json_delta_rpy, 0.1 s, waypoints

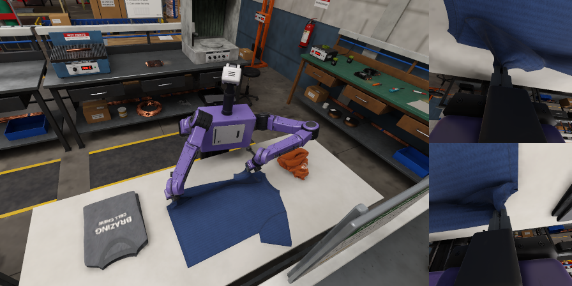R 360 -368 894, -36 -7 -93, 20 -98 -1, 5. L 291 106 952, -36 -8 -93, 20 -98 0, 4. Base. Camera 1033 -362 1909, -71 22 -67, 23 97 7

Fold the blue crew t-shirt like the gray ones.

{"right": {"position": {"x": -9.2, "y": -4.0, "z": 2.0}, "rotation": {"roll": -2.4, "pitch": 11.5, "yaw": 0.2}, "grip": 0.07}, "left": {"position": {"x": -11.1, "y": -3.5, "z": 16.0}, "rotation": {"roll": -2.5, "pitch": 11.5, "yaw": -0.2}, "grip": 0.01}}
